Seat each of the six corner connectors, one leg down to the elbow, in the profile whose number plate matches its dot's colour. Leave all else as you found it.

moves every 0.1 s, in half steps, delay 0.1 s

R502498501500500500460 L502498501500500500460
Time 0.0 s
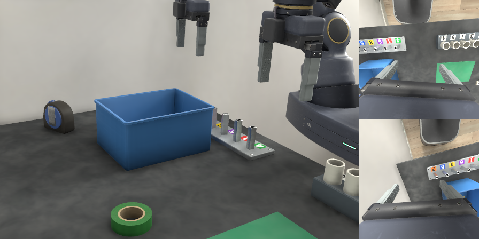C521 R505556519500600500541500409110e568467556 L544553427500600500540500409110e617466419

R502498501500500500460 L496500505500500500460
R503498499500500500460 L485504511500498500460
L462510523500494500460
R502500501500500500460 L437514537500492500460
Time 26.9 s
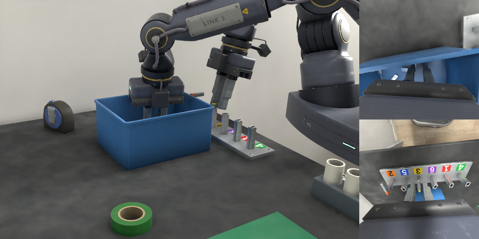C521 R522581482478597486554500416019e562467536 L485593465496599513595500530019e561509447

R503478499 L486492503516500504500
R503458499 L483492504517500505500
R503442499 L487496505517500505500
R503442499 L492498503511500505500
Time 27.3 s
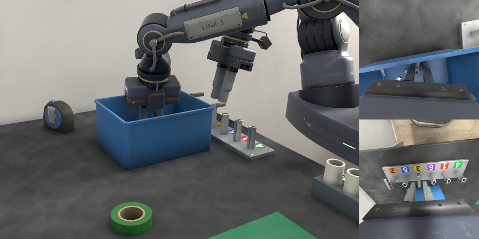C521 R522573482478597486554500416019e566465541 L482592467493597525595499530019e560511442

R503456499 L498498499
R503476499
hold
hold
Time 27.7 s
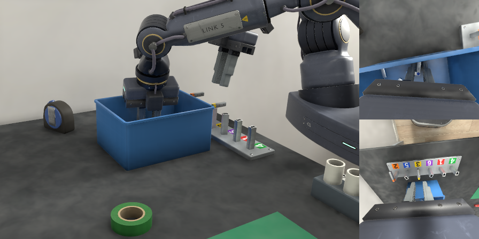C521 R522567482478597486554500416019e569465544 L481592467492596526595500530019e560511441

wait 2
L502502501
L502506501
L502510501
L503510499
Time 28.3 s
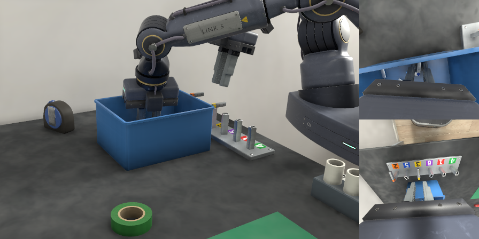C521 R522567482478597486554500416019e569465544 L481593467492596526595500530019e560511441

hold
hold
L504498500500498500481
hold
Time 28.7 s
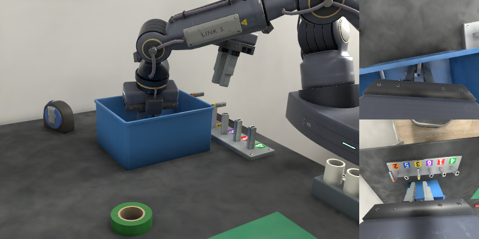C521 R522567482478597486554500416019e569465544 L481594467492596526595500530019e560512441

hold
hold
hold
hold
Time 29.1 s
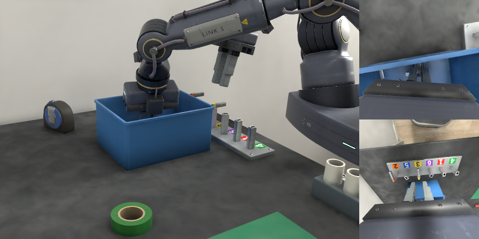C521 R522567482478597486554500416019e569465544 L481594467492596526595500531009e560511441

L501496498
L500484496
L502466490499500502500
L511438483501500507500
L523418475501502513500
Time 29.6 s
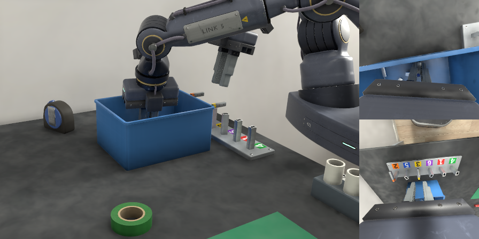C521 R522567482478597486554500416019e569465544 L481590465491596526595501531009e562506440

L542414468502502522500
L557416463503500529500
R495496496497498497500 L566420462504500532500e602398438
R486490492492494492500 L563426463504502532500
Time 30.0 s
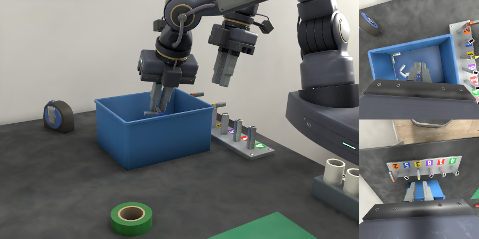C521 R522567482478597486554500416019e569465544 L489574460477593527594515531009e574489433

R472482484486490486500 L549446471503502525500
R461476479480488481500 L533464483499506517500
R455474477474486478500 L516484494483540519500
R454470476473484476500 L505494498465576527500
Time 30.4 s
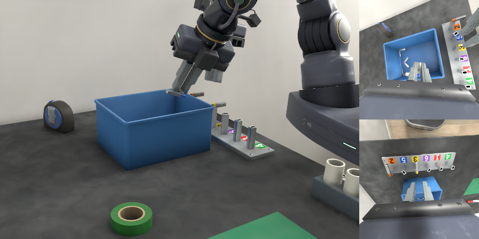C521 R515564478491596474559484421019e562468546 L499562453459587529590534526009e592476423

R452468476471482475500 L503500499456594532500
R452468476471484475500 L502498501456596534500
R454468476473484476500 L502498501456596534500
R454466476473484476500 L502498501456596534500
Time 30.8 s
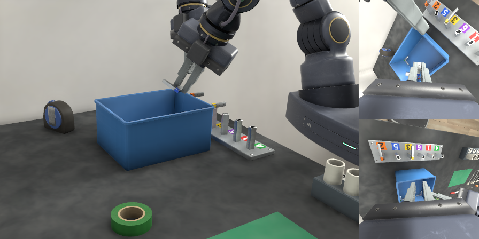C521 R505557473513589455562458434019e550475546 L499562453459586530573550454009e592479417

R454468476473484476500 L502500501454596533500
R458472476474486478500 L502498501454596533500
R471488471479488483500 L503498499456596532500
R487504464485490485500 L503498499456598534500
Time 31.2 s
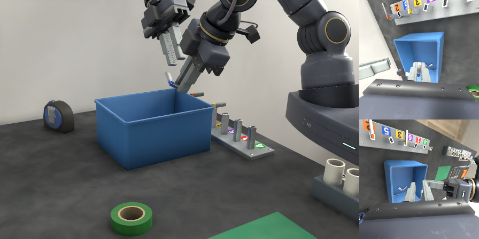C521 R495551468533575443560437451019e537485544 L499562454459587529511536407009e591482411

R503518467490494492500 L503500499456598534500
R511520474 L504498502458592532500
R510512487 L504496500472558521500e496518479
hold
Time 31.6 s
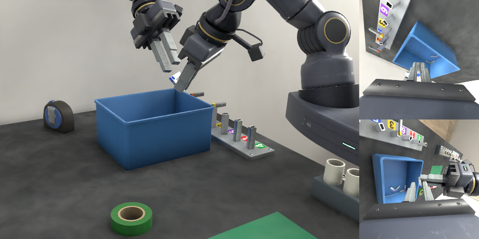C521 R495555462539570440558431457019e533489541 L499562453460586530444503417009e591486405

L502500501
L501500503500500500500
hold
R506500496501500498500 L503498499
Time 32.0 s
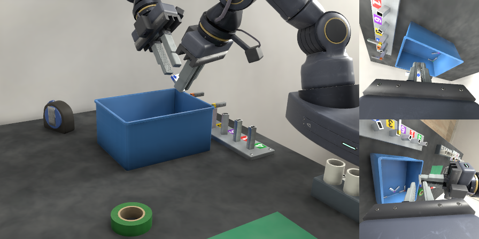C521 R495555461539570440558431457019e533489541 L499562454460587529441500419009e591486405

R509504493
R514510486
R518514484498498499500 L502498501
R515512485
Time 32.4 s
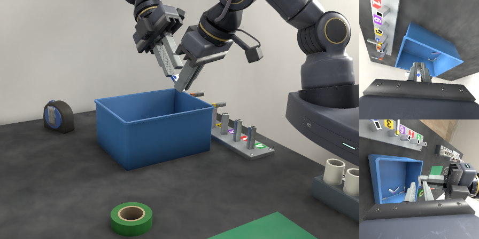C521 R497556459539570440558431457019e532490540 L499562453460587529441500419009e591486405

R510508491500500500500
R504504495
R503500499
hold
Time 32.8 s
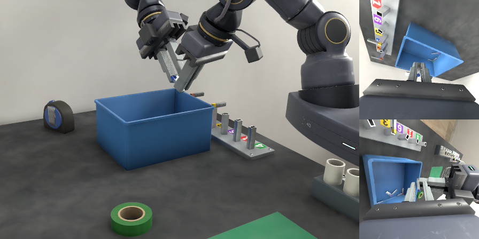C521 R498558458540569440558430457019e532490540 L499562453460587529441500419009e591486405

R502498501500500500481
hold
hold
hold
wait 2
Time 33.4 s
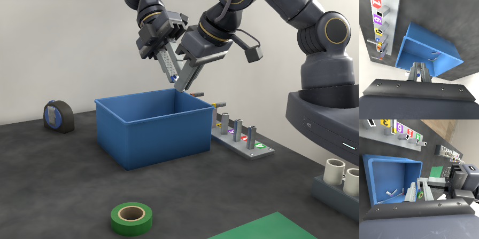C521 R498558458540570440558430457006e532490540 L499562453460587529441500419009e591486405

hold
hold
hold
hold
L502498501500500500510
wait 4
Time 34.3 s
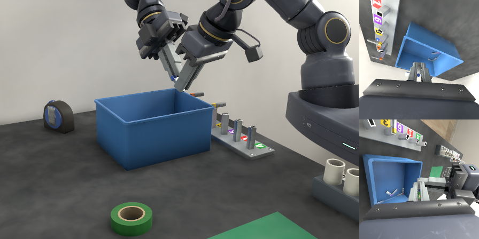C521 R498558458540569440558430457005e532490540 L499562453460587529441500419009e591486405

hold
R501498503 L503496497
R500498506 L506490496
R502500516504500506500 L511480494
R510502528508498512500 L517468490
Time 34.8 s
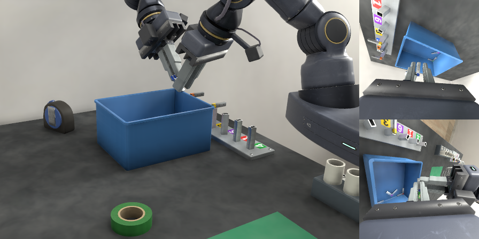C521 R498558459540570440558430457005e533489541 L500560453460587529441500419019e592485405

R520504541513498521500 L514466488499498497536
R527506550517498527500 L500474489496494494500
R533510557522496531500 L481492494492488488500
R534512558524496532500 L461514501491482481500
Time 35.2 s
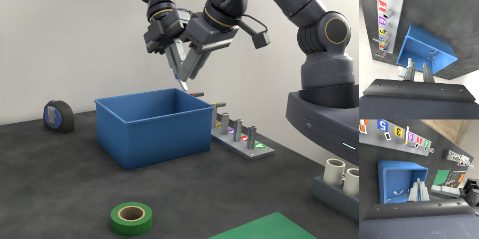C521 R502559468528581448568445452005e543480545 L501555451461588526444500417021e592484407

R534514560523496533500 L444530505488478476500
R534518560523496533500 L437536506487476473500
R534522560523496533500 L439536507487476475500
R534526558524496532500 L443534507486476477500
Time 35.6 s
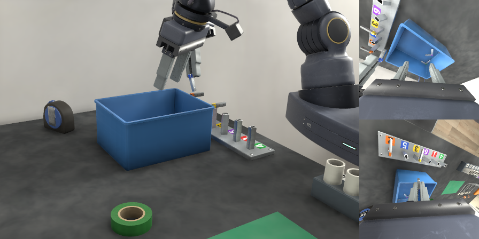C521 R508563479511591461579468448005e553473548 L490560451473595516456502410055e579490416

R532528554523496529500 L456526506488482482500
R527530544518498525500 L472516504494488489500
R520526530512500518500 L485508500496494494500
R513520516507500509500
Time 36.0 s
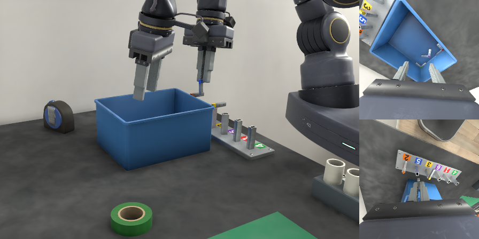C521 R514570491490597476585496447005e565467551 L480566452487599505469501405055e564505432

R506510507
R504504502502498501500
hold
hold
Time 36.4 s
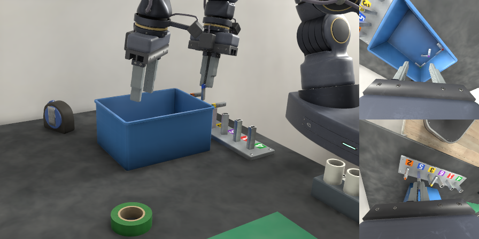C521 R515572492487597478585499447005e565467551 L480566452487599504469500405055e564505432

hold
R501500498499502502500 L503512499
R501504498498502504500 L501528498499498502500
R501508498 L498554495
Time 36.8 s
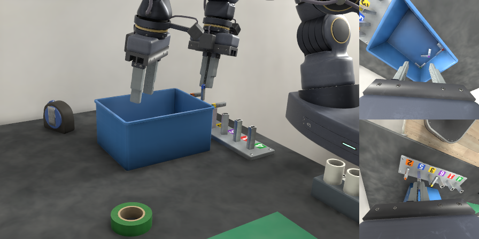C521 R515573492486597478585500447005e565467551 L479569452487599504470500405055e564506432

R503508499 L497574492
R503508499 L495588491
R503506499 L495582491500498500500
R503506499 L498562495
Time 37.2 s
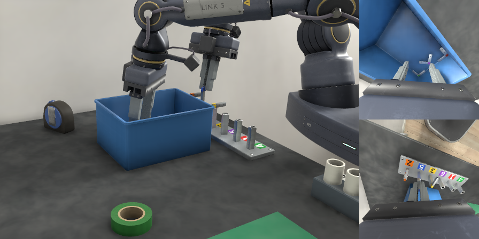C521 R515574492486596478584500446005e564467550 L478586451487599504471500404055e561513430

L500538496
L501518498
hold
hold
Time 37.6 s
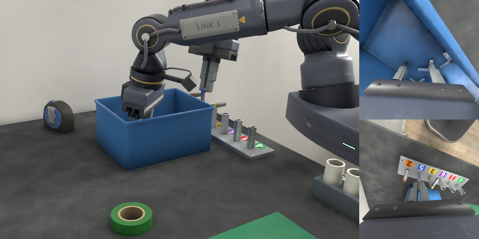C521 R515575492486597478585500447005e564468550 L477592450487599504471500404055e560515430

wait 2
R501504498 L502500501502500501500
R501512498 L500504500
R501520498 L500508500
R501526498 L502506501500502500464
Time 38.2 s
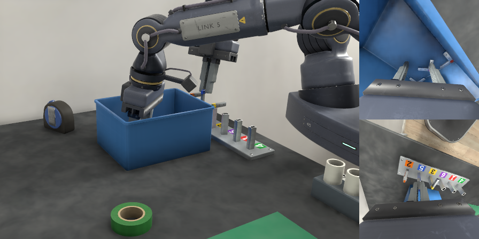C521 R515576492486597478585500447005e563468549 L477592450486599504471500404055e560516430

R501524498 L503504503
R501516498500500500514 L501502507
R501508498 L500502511
L500502511
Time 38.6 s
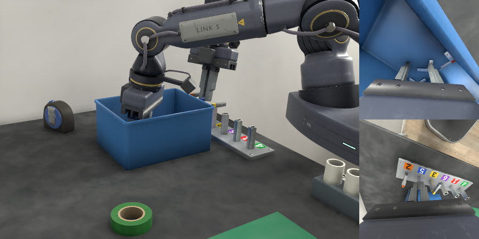C521 R515581492486597478585500447005e560469547 L477593451486599504470500405034e559517431

L501502509
L501500509
hold
R504496502 L504496502
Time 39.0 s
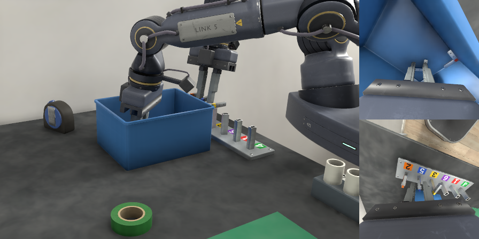C521 R514581492486597478585500447019e559469547 L476593453486599504470500405019e559517432

R504488502 L506494492
R504478500 L507490483
R503458499 L507492479
R503442499 L508496482
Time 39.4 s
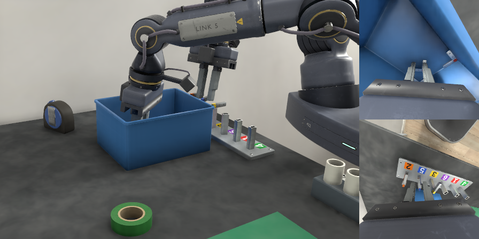C521 R515579492486597478584500446019e561469548 L477592452486599504470500405019e559516431

R503442499 L506500490
R503454499
R503474499
hold
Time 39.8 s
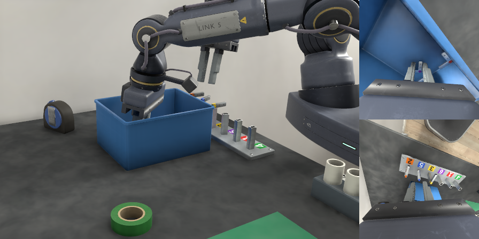C521 R515568492486597478584500447019e568466552 L478592449486599504470500405019e560515429

hold
hold
L502500496500496500500
L500504494500494500500
L500508494500494500500
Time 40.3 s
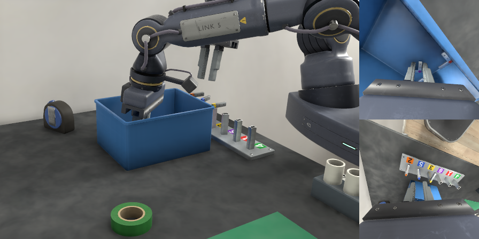C521 R515567492486597478585500447019e568466552 L477592449487599504472500404019e560516429

L502510496
L503506499
hold
hold
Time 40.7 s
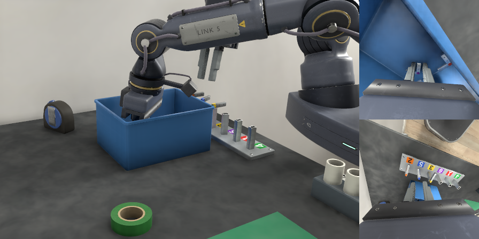C521 R515567492486597478585500447019e568466552 L477594448487599504474500404019e559516429

L503498499500500500481
hold
hold
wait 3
R500498496498500499500 L503488503
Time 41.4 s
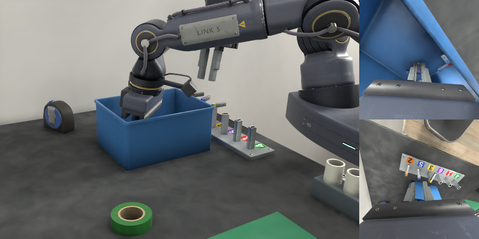C521 R515567492486597478585500447019e568466552 L477594448487599504474500404009e559516429

R496496490495500496500 L506468507
R491492481493500491500 L509448510502502505500
R486488472490502483500 L517436511504506510500e527450472
R479484463485502479500 L524438510509510519500
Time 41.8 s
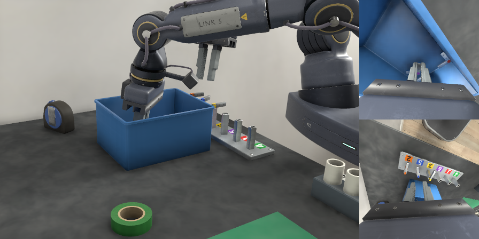C521 R513566489491596475584494447019e564468551 L478587450484599505473500404009e563510427

R475482457482502475500 L528450505515512526500
R474480454481504473500 L533462503517514531500
R472478452479504472500 L536466502517516533500
R471478451479502472500 L535464504517516533500
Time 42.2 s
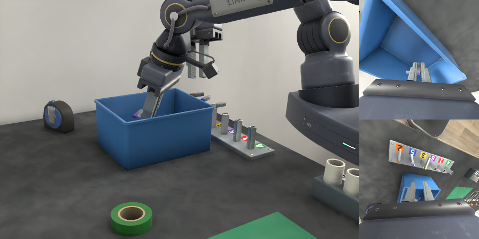C521 R507563480508592463580471447019e553473548 L484577451466593516464503407009e575496414

R470478453479502472500 L535464504517516533500
R470478453479504472500 L535464504517516533500
R471478455481504473500 L535464504517516533500
R474480459482502475500 L535462504517516531500
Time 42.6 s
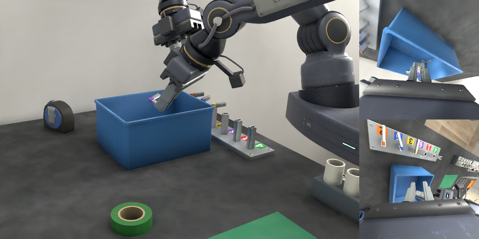C521 R501559471524584451571451450019e544479545 L490571452450581529453503412009e585491405

R476480460482502475500 L537462505517516533500
R481484468486502481500 L533468503514514528500
R487488479490502487500 L524476504510510522500
R493492486494502493500 L516484502507506514500
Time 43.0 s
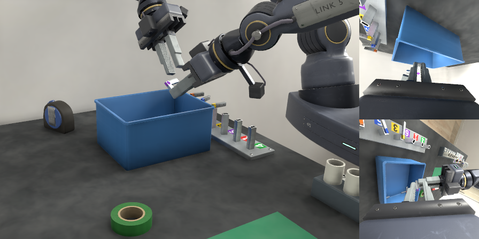C521 R496555463537572442561434456019e535487542 L497564453437564544444501417009e596492393

hold
hold
hold
L502498501
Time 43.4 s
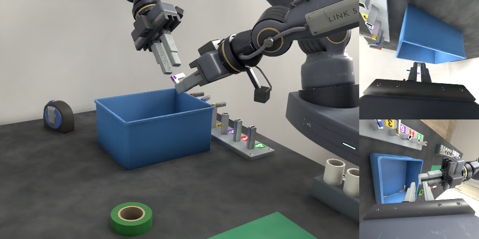C521 R495554461539570440558431457019e533489541 L499562453435559547441500419009e598494389

R504500500
R508504497500498500500
R510508491
R514514486498498499500
R515514485
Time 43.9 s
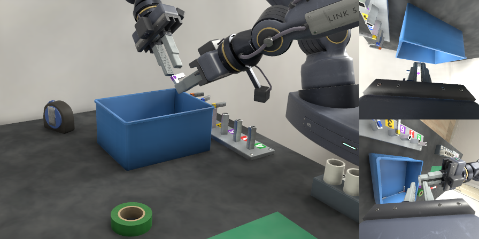C521 R496556460539570440558431458019e533490540 L499562453435559547441500419009e598494389

R512512488
R508508492
hold
hold
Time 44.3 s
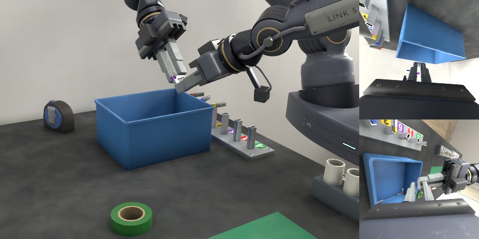C521 R498558458540569440558430459019e532490540 L499562453435559547441500419009e598494389

R502498501500500500481
hold
hold
hold
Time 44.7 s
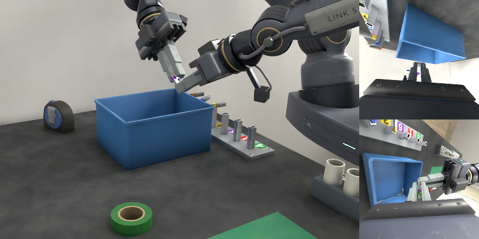C521 R498558458540569440558430459005e532490540 L499562453435559547441500419009e598494389

hold
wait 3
L502498501502500501510
hold
hold
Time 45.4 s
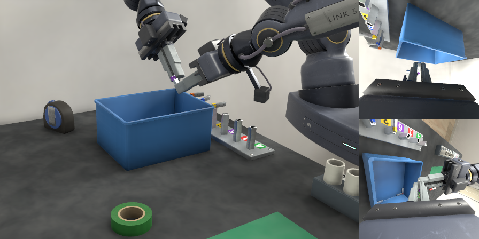C521 R498558458540569440558430459005e532490540 L499562453435559548441500419009e598494389

hold
hold
hold
R501498503 L505498498
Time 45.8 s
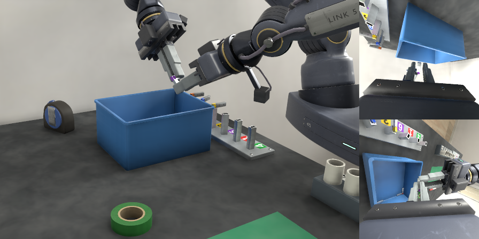C521 R498558458540569440558430459005e532490540 L499562453435559548441501419019e598494389

R497496507 L509494495
R499496517506506502500 L515486489
R507498525512514507500 L524478484
R519498532517520511500 L524476484496502498540
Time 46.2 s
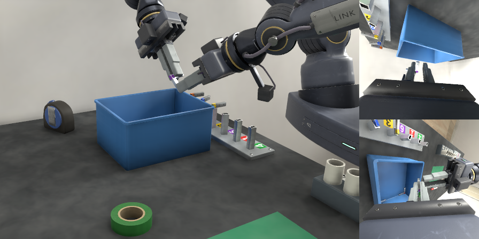C521 R498558461536572441558433453005e535487541 L502559451435559548441501419019e602493387

R526502537522524514500 L516480487492506494540
R530504538524526514500 L496490498488510488540
R530504538524526514500 L476504510483512484540
R531504541524528514500 L464512520478516480540
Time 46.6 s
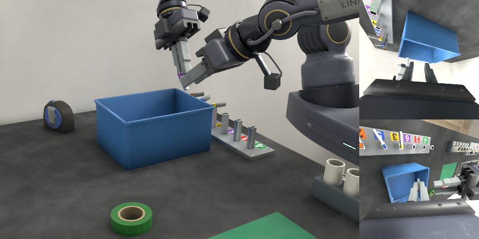C521 R503559469517584449553448433005e548476545 L501557450442567546436498423043e601493388

R529504540525526513500 L458518524475518477540
R531506541527528513500 L452518526473518476540
R532510542526528515500 L451518525471518475535
R532512542524526514500 L451518523473518476500
